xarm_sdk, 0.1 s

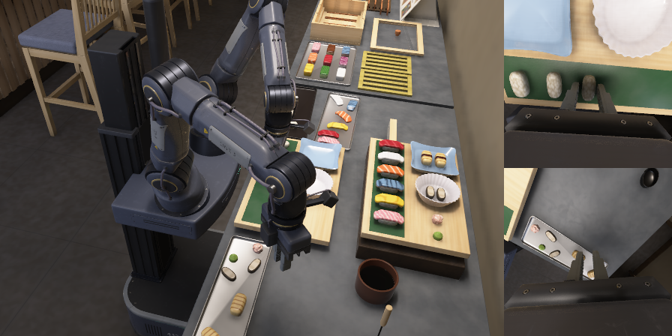R 412 -461 1031, 1 0 -100, 64 -77 0, 16. L 313 -33 910, 0 0 -100, 0 -100 0, 32. Base. Camera 477 -1025 1753, -17 74 -65, 97 25 2
right.set_servo_cartesian([411.9, -461.1, 1030.9, 179.8, -0.4, 40.0])
right.set_gripper_position(120)
left.set_servo_cartesian([312.5, -32.9, 910.1, -180.0, -0.2, -0.1])
left.set_gripper_position(245)
base.move(0.0, 0.0, 0.0)

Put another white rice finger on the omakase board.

right.set_servo_cartesian([412.0, -461.3, 1030.8, 179.7, -0.4, 40.0])
left.set_servo_cartesian([311.6, -18.0, 933.6, -179.9, -0.2, 3.4])
